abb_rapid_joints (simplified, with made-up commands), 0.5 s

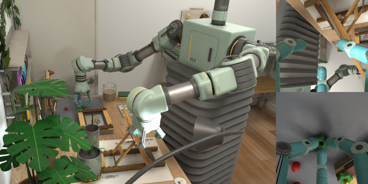R joints 27 45 -14 81 92 -126 -36, 468 -473 29, 0 1 -100, 11 99 1, 14, tips 0 -16 144, 14 7 144, -12 7 144. L joints 99 29 -119 64 -66 106 -26, 507 156 235, -49 -45 -75, 87 -35 -36, 61, tips 0 39 147, 33 -19 146, -33 -19 146. Torso joints 403. Base. Camera 1058 807 763, -55 -72 -42, -81 58 6
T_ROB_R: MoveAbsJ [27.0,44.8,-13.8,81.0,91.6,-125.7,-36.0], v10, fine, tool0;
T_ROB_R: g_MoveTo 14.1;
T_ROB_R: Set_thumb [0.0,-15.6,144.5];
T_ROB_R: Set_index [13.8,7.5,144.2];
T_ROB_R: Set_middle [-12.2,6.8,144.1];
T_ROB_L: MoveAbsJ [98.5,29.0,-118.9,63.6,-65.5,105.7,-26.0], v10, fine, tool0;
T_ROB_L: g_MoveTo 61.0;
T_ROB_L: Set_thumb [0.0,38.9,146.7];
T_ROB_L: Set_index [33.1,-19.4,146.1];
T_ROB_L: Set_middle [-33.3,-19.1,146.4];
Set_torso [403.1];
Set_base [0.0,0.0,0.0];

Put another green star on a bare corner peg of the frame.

T_ROB_R: MoveAbsJ [26.0,50.5,-17.3,94.9,104.2,-132.5,-20.4], v150, fine, tool0;
T_ROB_R: g_MoveTo 0.0;
T_ROB_R: Set_thumb [0.0,-10.5,142.5];
T_ROB_R: Set_index [6.3,3.5,140.3];
T_ROB_R: Set_middle [-4.7,2.8,140.2];
T_ROB_L: MoveAbsJ [98.5,29.1,-118.9,63.7,-65.5,105.6,-25.9], v10, fine, tool0;
T_ROB_L: g_MoveTo 61.2;
T_ROB_L: Set_thumb [0.0,39.0,146.6];
T_ROB_L: Set_index [32.9,-19.5,146.0];
T_ROB_L: Set_middle [-33.6,-19.6,146.1];
